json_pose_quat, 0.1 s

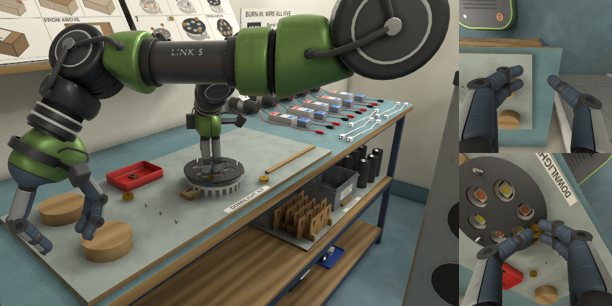R 392 45 80, -1 1 -100, -81 59 1, 7, tips 0 -11 142, 12 12 145, -12 13 145. L 312 413 135, 0 0 -100, 8 100 0, 36, tips 0 27 146, 12 -26 147, -12 -26 146. Base. Camera -129 582 425, 60 -70 -38, -76 -65 0
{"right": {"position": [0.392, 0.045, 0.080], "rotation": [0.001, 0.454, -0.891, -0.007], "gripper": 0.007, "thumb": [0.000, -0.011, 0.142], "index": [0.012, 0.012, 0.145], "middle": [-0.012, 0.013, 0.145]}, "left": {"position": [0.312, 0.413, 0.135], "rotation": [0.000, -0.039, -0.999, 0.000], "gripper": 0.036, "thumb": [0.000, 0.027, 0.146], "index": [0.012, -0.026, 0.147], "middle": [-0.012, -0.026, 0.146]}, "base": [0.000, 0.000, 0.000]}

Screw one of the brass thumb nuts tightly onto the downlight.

{"right": {"position": [0.392, 0.045, 0.078], "rotation": [-0.001, 0.147, -0.989, -0.007], "gripper": 0.000, "thumb": [0.000, 0.014, 0.127], "index": [0.012, -0.012, 0.133], "middle": [-0.012, -0.012, 0.133]}, "left": {"index": [0.012, -0.025, 0.146]}}
